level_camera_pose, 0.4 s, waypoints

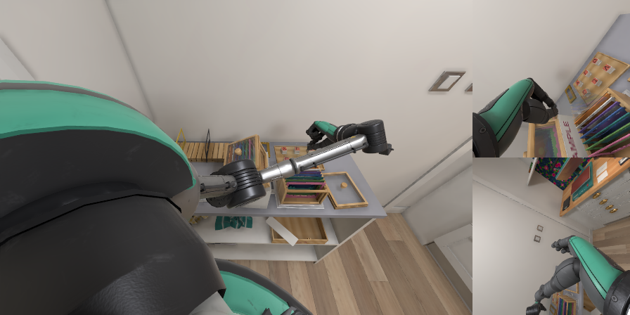R 566 114 -56, -24 -3 97, 92 32 24, 96, tips 15 -12 123, 21 106 124, 4 106 125, -13 107 122, -28 104 102. L 266 423 463, -41 89 22, -11 19 -98, 0, tips 15 -40 125, 16 -52 126, 7 -44 67, -10 -42 59, -21 -41 54. Base. Head 45 46. Camera 670, 0 72 69, 100 0 0
R641529236476497597592532524096t500500500i500500500m500500500r500500500l500500500 L566606366459589522489519402000t500500500i500500500m500500500r500500500l500500500 B500500500 E500500

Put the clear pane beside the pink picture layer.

R641528236 L564606345458590511502513401000t502491497i501502498
